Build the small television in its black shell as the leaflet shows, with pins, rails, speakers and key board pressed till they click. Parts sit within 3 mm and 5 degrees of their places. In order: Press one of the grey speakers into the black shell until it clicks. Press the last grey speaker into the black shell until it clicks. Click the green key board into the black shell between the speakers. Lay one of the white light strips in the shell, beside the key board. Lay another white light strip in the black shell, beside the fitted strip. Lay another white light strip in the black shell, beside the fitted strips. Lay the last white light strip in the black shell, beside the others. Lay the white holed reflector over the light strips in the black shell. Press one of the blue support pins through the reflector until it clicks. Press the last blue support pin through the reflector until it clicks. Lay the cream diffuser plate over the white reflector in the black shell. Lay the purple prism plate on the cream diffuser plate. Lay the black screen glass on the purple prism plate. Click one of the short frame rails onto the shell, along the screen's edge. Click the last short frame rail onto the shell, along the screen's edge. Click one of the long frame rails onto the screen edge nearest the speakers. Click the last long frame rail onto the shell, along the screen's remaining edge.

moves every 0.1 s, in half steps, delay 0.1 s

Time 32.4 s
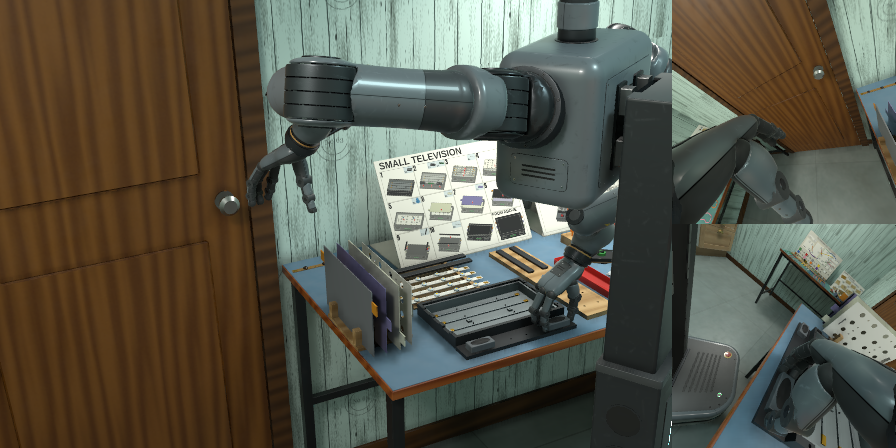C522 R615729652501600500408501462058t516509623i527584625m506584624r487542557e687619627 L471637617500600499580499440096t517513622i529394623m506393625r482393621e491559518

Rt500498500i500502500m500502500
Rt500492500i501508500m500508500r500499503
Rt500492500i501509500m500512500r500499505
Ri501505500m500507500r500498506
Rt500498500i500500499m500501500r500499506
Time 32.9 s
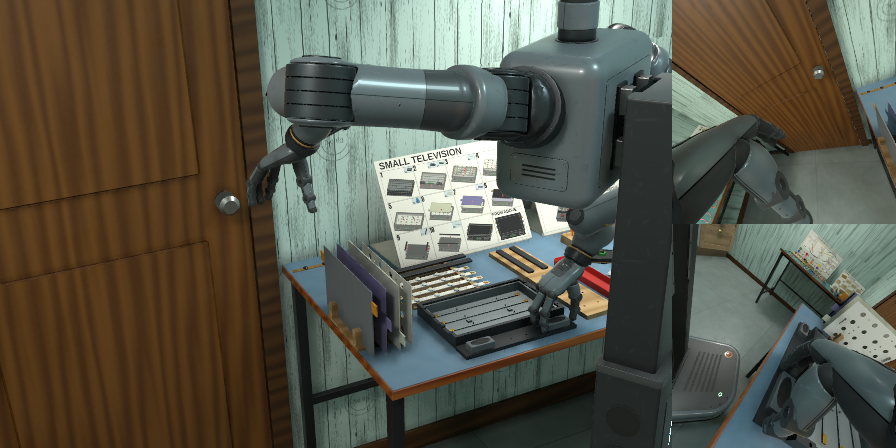C522 R616729652501600500408501462075t516502624i528593625m506594624r487541561e687619627 L471637617500600499580499440096t517513622i529394623m506393625r482393621e491559518

Ri500499500m500497500
Ri500499500
R500488500r500500501
R500470500
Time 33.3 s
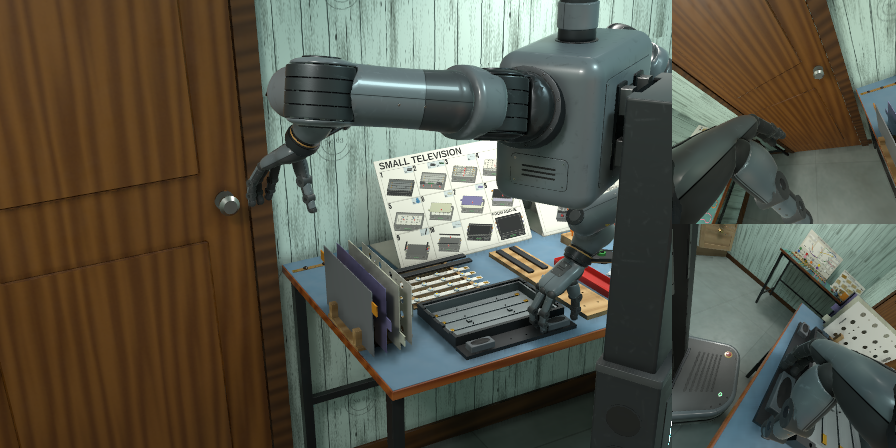C522 R616729652501600500408501462075t516501624i528592625m506592624r487540566e688619627 L471637617500600499580499440096t517513622i529394623m506393625r482393621e491559518

R503462508
R508464521
R510474527
R509486525
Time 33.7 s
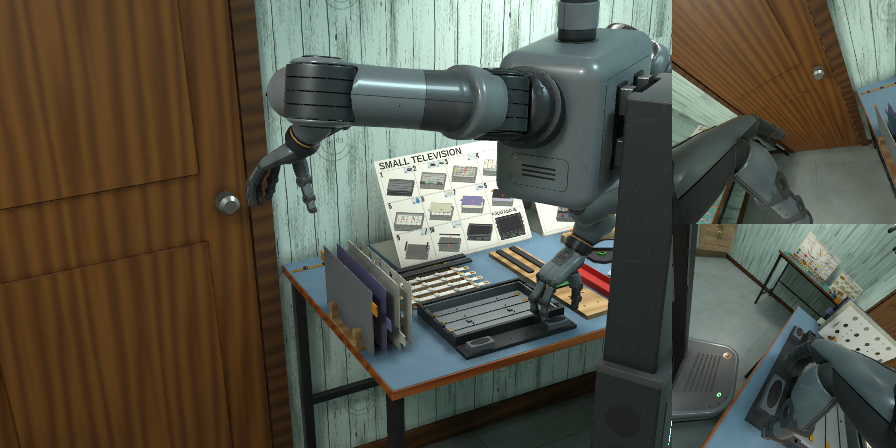C522 R616722654501600501408501462075t516501624i528592625m506592624r487540566e690615627 L471637617500600499580499440096t517513622i529394623m506393625r482393621e491559518

R506494520
R503498508
hold
hold
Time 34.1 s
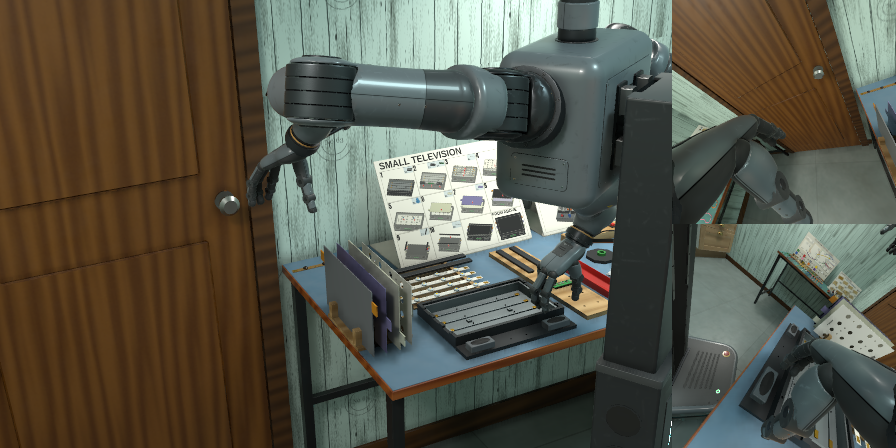C522 R618720658501600500408501462075t516501624i528592625m506592624r487540566e691614630 L471637617500600499580499440096t517513622i529394623m506393625r482393621e491559518

hold
hold
Rt500499500i500502500m500494499
Rt501495500i501507501m500475491
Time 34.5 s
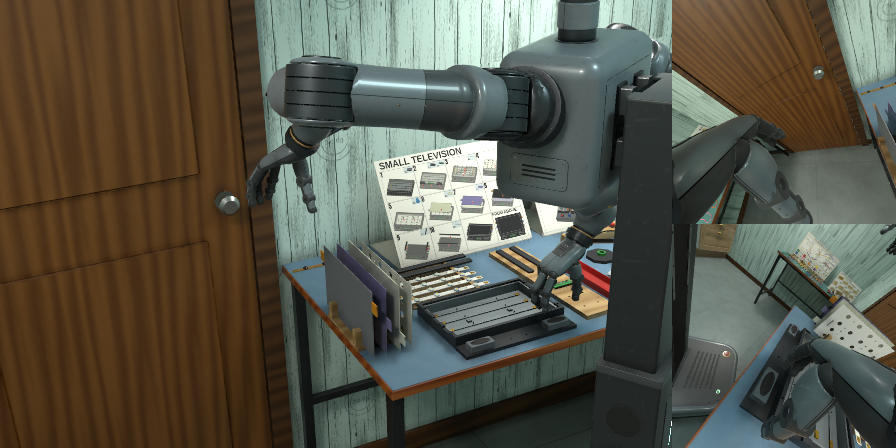C522 R618720658501600500408501462074t516501624i528592625m506592624r487540566e691614630 L471637617500600499580499440096t517513622i529394623m506393625r482393621e491559518

Rt501490499i501511500m500461474
Rt501488499i501510499m500462462
Rm500478463
Rt500496499
